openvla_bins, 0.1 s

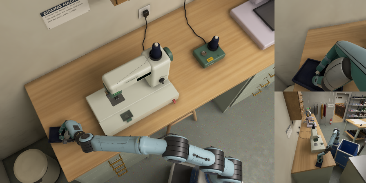R -424 235 1562, -64 41 65, -18 -90 40, 7, tips 18 37 148, 19 69 150, 8 53 75, -12 51 67, -26 50 61. Camera 2432, -3 -40 -92

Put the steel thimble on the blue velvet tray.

128 128 128 128 128 128 18 128 128 128 128 129 128 128 128 128 128 128 128 128 128 128
